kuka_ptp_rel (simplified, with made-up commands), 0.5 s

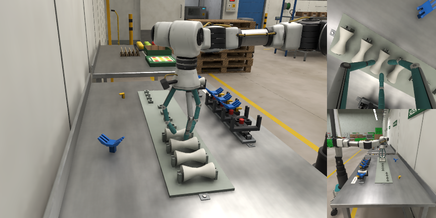R joints 90 35 -77 67 -98 98 -37, 666 -196 71, 0 0 -100, -38 -92 0, 44, tips 0 -29 200, 25 15 199, -25 14 200. Torso joints 291. Base. Camera 1128 384 438, -52 -77 -37, -84 55 2

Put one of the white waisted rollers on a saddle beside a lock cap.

PTP_REL {A1 -2.02, A2 0.12, A3 -0.49, A4 0.13, A5 -0.80, A6 -2.19, A7 -0.03}
GRIP(44.1)
